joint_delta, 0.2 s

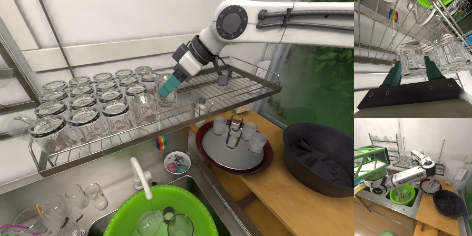R joints 51 104 -86 107 107 -49 -2, 926 92 815, 34 56 -76, -86 52 0, 58. Torso joints 611. Base. Head -15 38. Camera 526 173 1015, 76 -21 -62, -26 -97 0

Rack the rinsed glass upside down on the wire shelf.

R501496491521472532535491 B500500500
